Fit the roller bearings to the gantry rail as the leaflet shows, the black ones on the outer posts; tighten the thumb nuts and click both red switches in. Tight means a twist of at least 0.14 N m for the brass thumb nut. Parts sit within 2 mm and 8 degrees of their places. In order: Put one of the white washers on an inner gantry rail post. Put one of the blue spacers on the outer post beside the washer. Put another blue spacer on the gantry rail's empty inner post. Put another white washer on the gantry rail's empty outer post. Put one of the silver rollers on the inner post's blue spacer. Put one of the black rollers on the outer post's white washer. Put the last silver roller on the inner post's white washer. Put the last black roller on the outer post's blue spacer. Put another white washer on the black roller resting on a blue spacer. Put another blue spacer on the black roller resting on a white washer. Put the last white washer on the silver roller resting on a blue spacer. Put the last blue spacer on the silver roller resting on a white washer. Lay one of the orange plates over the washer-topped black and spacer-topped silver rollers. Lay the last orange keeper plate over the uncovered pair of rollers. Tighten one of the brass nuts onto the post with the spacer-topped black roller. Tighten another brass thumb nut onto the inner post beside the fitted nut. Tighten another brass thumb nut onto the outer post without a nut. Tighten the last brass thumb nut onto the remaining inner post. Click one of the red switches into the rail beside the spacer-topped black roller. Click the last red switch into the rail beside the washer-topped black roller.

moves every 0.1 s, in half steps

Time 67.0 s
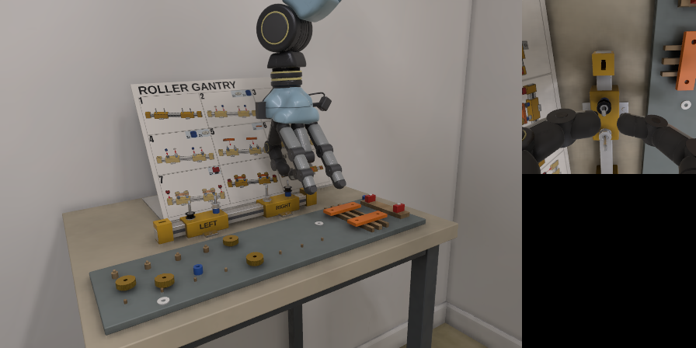C515 R512551431500600500544500410015t500479658i530624658m500518660r470624657e589411384

R537514411i500501499
R537524408
R535532415
R529532429
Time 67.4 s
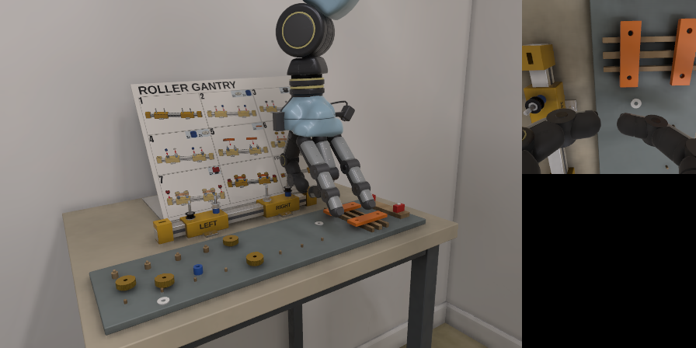C515 R519555413500600500544500410015t500479658i530625657m500518660r470624657e589402378

R521532453
R511526476
R503516492
R500506497
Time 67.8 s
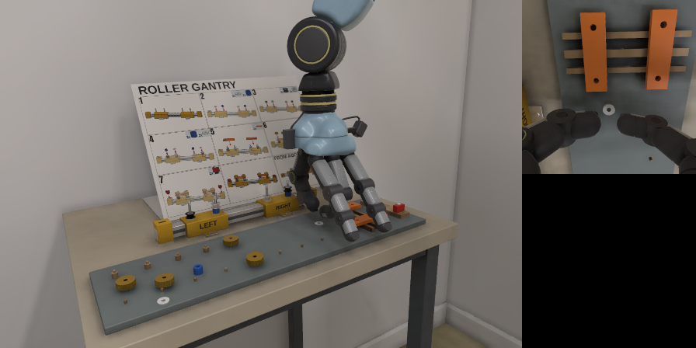C515 R522561406500600500544500410015t500479658i530625657m500518660r470624657e587402376

hold
hold
R501512501
R503522500
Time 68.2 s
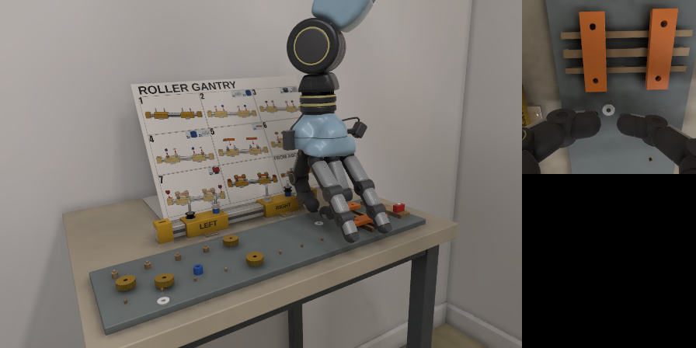C515 R522562406500600500544500410015t500479658i530625657m500518660r470624657e587403377

R501526499
R500520500
R500510500
hold
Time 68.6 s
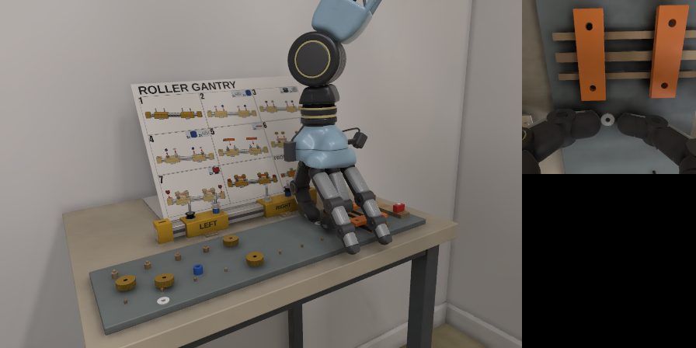C515 R522566406500600500544500410015t500480658i530625657m500518660r470624657e586406378

hold
Rt500503500m500497500
Rt500505500m500495500
hold
Rt500504500m500495500
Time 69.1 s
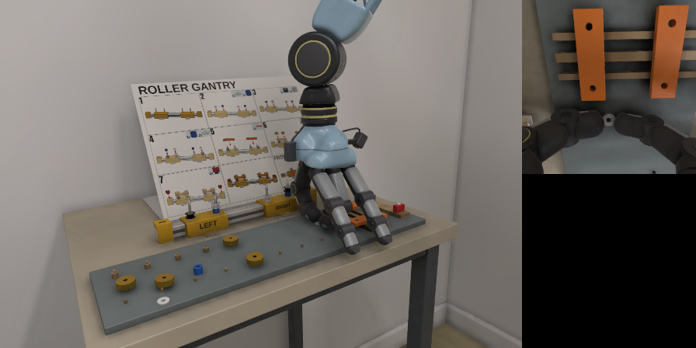C515 R522566406500600500544500410008t500483658i530625657m500515660r470624657e586406378

Rt500503500m500495500
Rt500499500m500498499r500500501
Rt500500499i500495504m500497498r500497503
Rt500502499i500493506m500496498r500494505
R499490501i500492506r500493506
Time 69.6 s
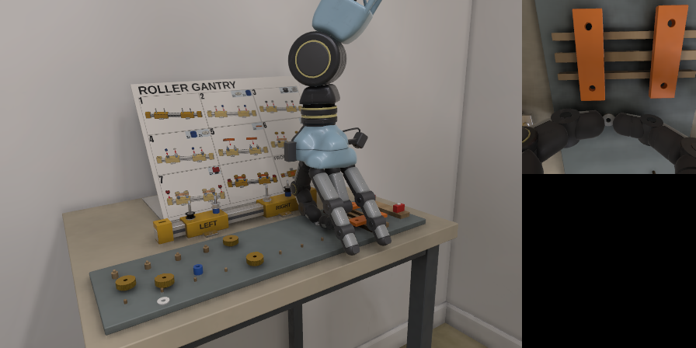C515 R522566406500600500544500410007t500483658i530621660m500514660r470622659e586406378

R497470506i500492506r500492506
R489454524i500493505r500492506e513480493
R477448552
R469454573
